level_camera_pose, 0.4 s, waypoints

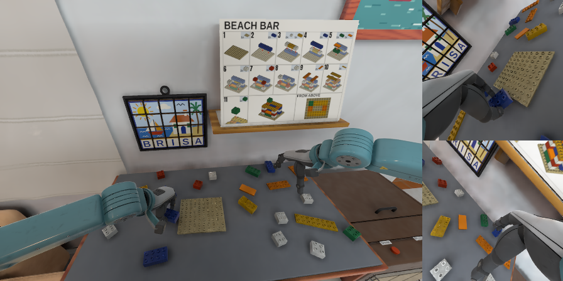R 261 396 367, 0 100 0, -28 0 96, 96, tips 15 -12 123, 21 106 124, 4 106 125. L -142 486 290, 0 100 -1, -31 -1 -95, 14, tips 15 -26 124, 16 -67 125, 6 -44 67. Base. Head -16 34. Camera 548, 0 56 83, 100 0 0
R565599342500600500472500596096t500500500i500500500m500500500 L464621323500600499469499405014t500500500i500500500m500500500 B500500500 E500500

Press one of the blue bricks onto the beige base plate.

L482624336500600500504500400000t502481494i503518494m500500495
